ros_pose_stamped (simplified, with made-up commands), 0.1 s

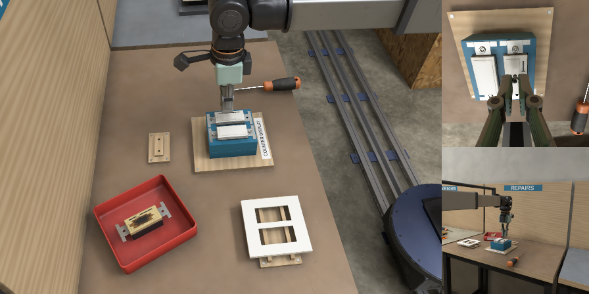R 868 -31 111, 0 0 -100, 0 -100 0, 7. Base. Camera 944 572 700, -7 -63 -77, -99 11 0
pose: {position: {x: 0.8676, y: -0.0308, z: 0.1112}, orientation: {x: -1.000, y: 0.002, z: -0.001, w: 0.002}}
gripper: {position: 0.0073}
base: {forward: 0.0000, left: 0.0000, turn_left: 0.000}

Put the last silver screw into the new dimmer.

pose: {position: {x: 0.8203, y: -0.0317, z: 0.1002}, orientation: {x: -1.000, y: 0.002, z: 0.000, w: 0.001}}
gripper: {position: 0.0000}
